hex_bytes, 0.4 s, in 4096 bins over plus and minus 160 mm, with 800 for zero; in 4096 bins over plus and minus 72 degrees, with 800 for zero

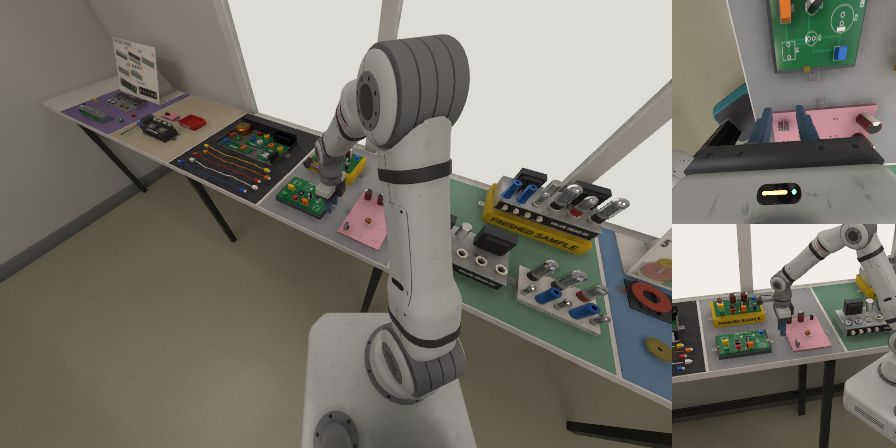R -16 585 523, 0 100 1, 49 -1 87, 33. Base. Head 0 53. Camera 682, 0 80 60, 100 0 0

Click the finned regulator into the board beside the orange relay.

56A7C893D800800800B21800800800800800
